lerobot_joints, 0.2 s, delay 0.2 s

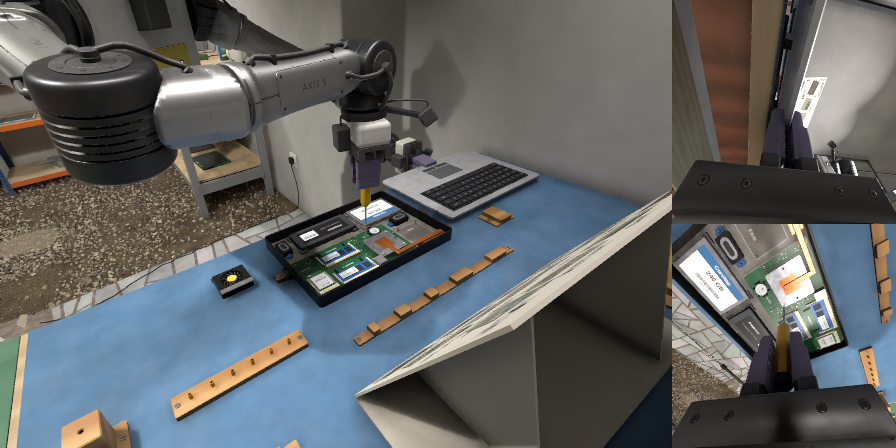R joints 78 33 -84 95 80 -90 31, 546 -137 146, 0 0 -100, 51 -86 0, 16. L joints 53 42 -94 69 -121 -36 101, 639 231 12, 75 -66 0, 0 0 100, 5. Torso joints 300. Base. Camera 659 -672 406, -26 80 -54, 96 26 -7
{"right_j1.pos": 77.7, "right_j2.pos": 32.6, "right_j3.pos": -84.4, "right_j4.pos": 95.0, "right_j5.pos": 79.5, "right_j6.pos": -89.7, "right_j7.pos": 31.1, "right_grip.pos": 17, "left_j1.pos": 52.9, "left_j2.pos": 42.1, "left_j3.pos": -93.6, "left_j4.pos": 68.6, "left_j5.pos": -121.2, "left_j6.pos": -36.5, "left_j7.pos": 100.5, "left_grip.pos": 5, "t1.pos": 300.5, "forward.pos": 0.0, "left.pos": 0.0, "turn_left.pos": 0.0}

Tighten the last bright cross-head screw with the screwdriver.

{"right_j1.pos": 79.7, "right_j2.pos": 32.7, "right_j3.pos": -87.1, "right_j4.pos": 95.4, "right_j5.pos": 81.2, "right_j6.pos": -87.9, "right_j7.pos": -24.7, "right_grip.pos": 0, "left_j1.pos": 52.9, "left_j2.pos": 42.1, "left_j3.pos": -93.5, "left_j4.pos": 68.7, "left_j5.pos": -121.2, "left_j6.pos": -36.6, "left_j7.pos": 100.3, "left_grip.pos": 0, "t1.pos": 299.7, "forward.pos": -0.1, "left.pos": 0.2, "turn_left.pos": 0.0}
